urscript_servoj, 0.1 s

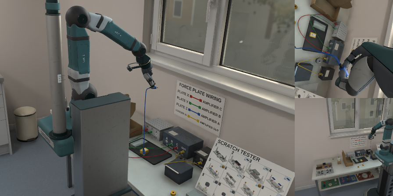R joints 91 -10 132 27 -66, 29 -391 503, -55 -18 -81, 72 -60 -35, 2, tips 18 34 106, 19 58 108, 7 45 63. Torso joints 872. Base. Camera -1092 573 1012, 72 -59 -36, -62 -79 6
servoj([1.5872, -0.1783, 2.3096, 0.4777, -1.1500])
rq_move(249)
set_thumb([0.018, 0.034, 0.106])
set_index([0.019, 0.058, 0.108])
set_middle([0.007, 0.045, 0.063])
set_torso([0.872])
set_base([0.000, 0.000, 0.0000])

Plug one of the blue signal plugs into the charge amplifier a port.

servoj([1.6184, -0.1279, 2.3639, 0.4025, -1.1519])
rq_move(255)
set_thumb([0.018, 0.042, 0.103])
set_index([0.020, 0.050, 0.103])
set_middle([0.007, 0.044, 0.063])
set_base([0.000, 0.000, 0.0001])
